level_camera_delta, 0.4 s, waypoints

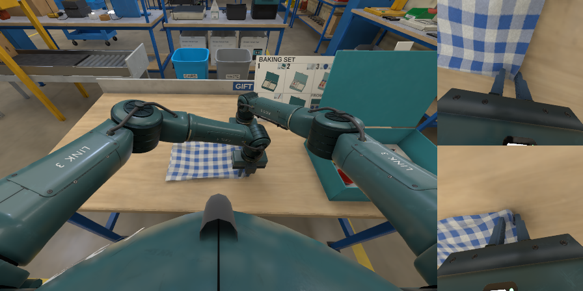R 90 537 495, -7 100 1, 100 7 4, 22. L 96 537 331, -6 100 6, 100 5 6, 22. Base. Head 0 49. Camera 551, 0 75 66, 100 0 0

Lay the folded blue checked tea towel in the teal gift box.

R494503500499500501491 L492503500500499501490 B500500500 E501500
